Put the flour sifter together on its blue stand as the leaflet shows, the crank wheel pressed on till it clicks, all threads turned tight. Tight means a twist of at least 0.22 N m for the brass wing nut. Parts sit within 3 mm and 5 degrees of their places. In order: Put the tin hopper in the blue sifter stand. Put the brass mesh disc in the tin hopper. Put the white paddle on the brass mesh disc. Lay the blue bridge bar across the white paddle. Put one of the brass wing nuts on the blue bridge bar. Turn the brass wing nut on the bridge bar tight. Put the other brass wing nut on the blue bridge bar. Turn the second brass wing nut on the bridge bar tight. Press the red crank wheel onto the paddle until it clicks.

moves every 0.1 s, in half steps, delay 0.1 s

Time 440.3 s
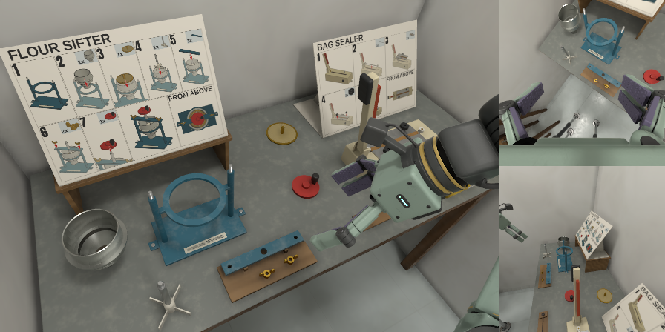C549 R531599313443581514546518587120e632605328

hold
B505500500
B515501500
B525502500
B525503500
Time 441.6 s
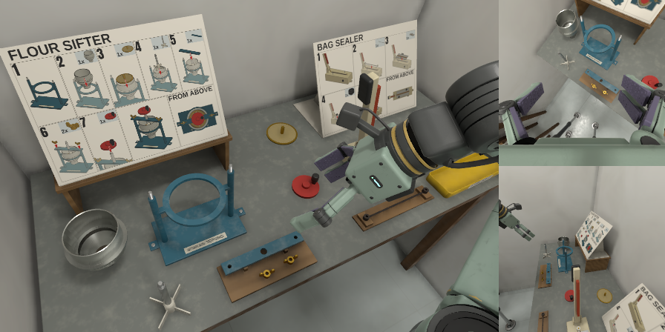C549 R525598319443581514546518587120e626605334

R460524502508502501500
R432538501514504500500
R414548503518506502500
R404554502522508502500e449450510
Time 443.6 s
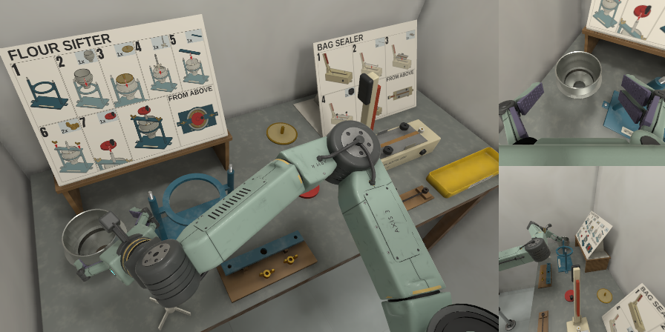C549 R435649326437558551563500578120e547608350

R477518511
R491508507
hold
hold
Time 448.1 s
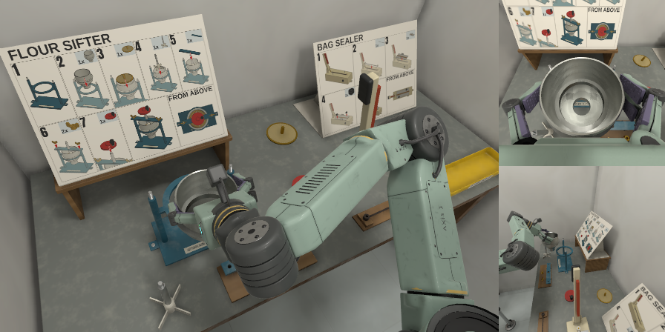C549 R484623336465557574590500543113e573599350

hold
R490500521
R479502545
R469504568
R466508576
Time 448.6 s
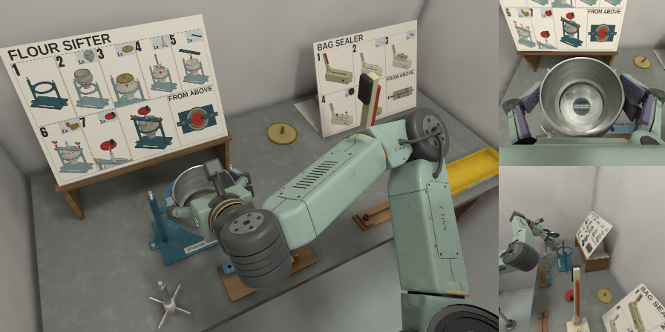C549 R482624340465557574590500543113e573600351

R468518574
R472530561
R477546547
R485558530
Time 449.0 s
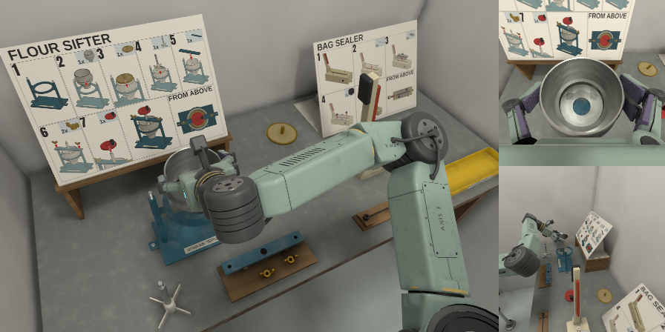C549 R475627355465558574590500543113e575604353

R493554513
R498548504
R500536498
R500528498
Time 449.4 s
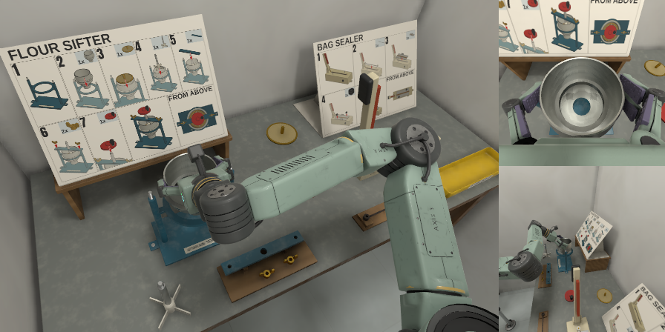C549 R473638359465557574590500543113e575609354

R500518498
R500510500
R500506500
hold
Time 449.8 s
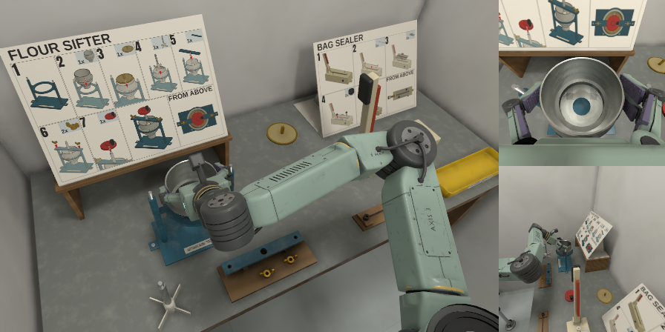C549 R473643359465557574590500543113e575611355

hold
hold
R500506500
R500514500
R500522498
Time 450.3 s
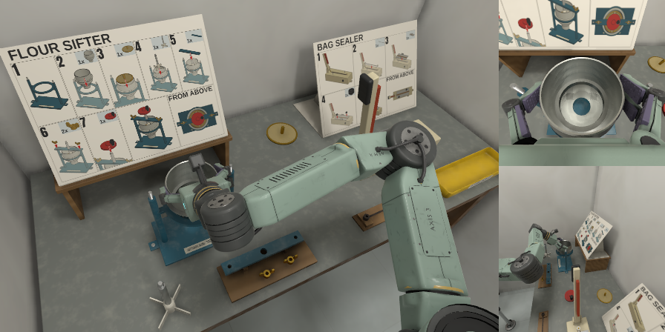C549 R473644359465557574590500543113e575612355

R500522498
R500518500
R500512500
R500506500
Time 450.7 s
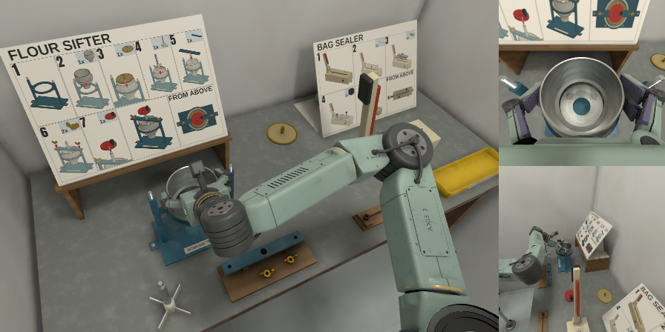C549 R473648359465557574590500543113e575614356

hold
hold
R500502500500500500510
R500500500
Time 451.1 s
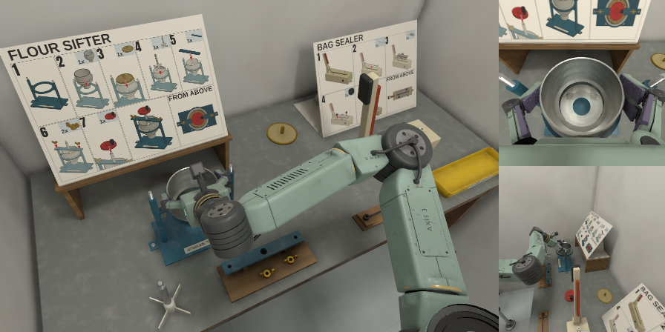C549 R473649359465557574590500543113e575614356

hold
hold
R505494493
R510486483
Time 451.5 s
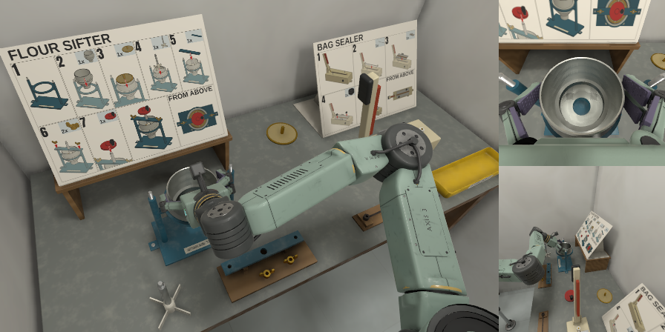C549 R473649359465557574590500543120e575614356

R516474466
R525462449
R530454446498502500460
R534454458496504498460
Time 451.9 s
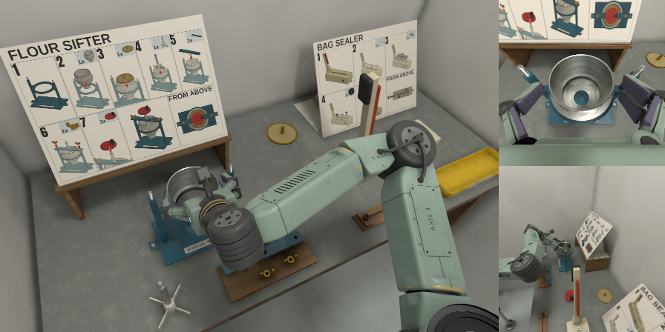C549 R477643351465557574590500543120e575611355

R540464494494508497460
R547474541487512493460e557474488
R553484579481516494460e573480484
R554490595479520494460
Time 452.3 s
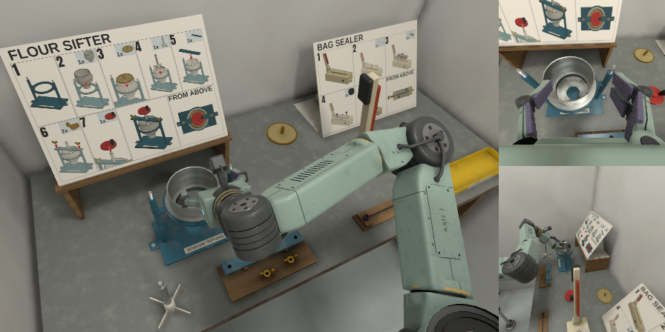C549 R486636353471563572593500537093e580607353

R551504599479520494460
R545516602479518496461
R544524606478520498500
R541528604478520498500
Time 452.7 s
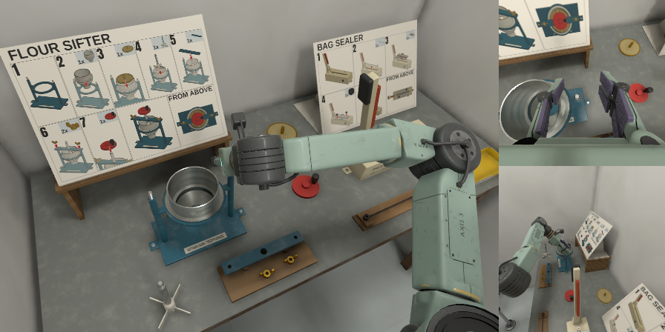C549 R496637373482574565597502524056e593609352

R542532606478520498500
R542532606480520498500
R539530602480520500500
R539530602480518500500
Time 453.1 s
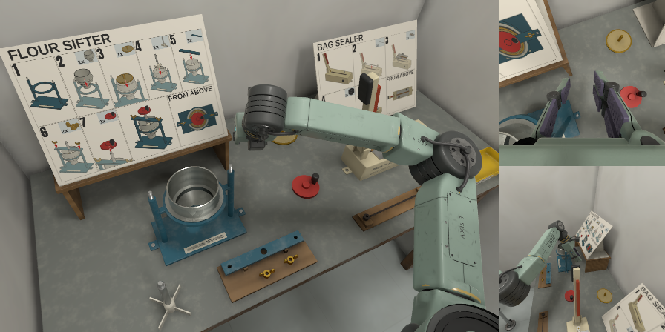C549 R505643395492584553600504509040e597615353

R539530604480518498500
R539530604480520498500
R539530604480520498500
R539530602480520500500
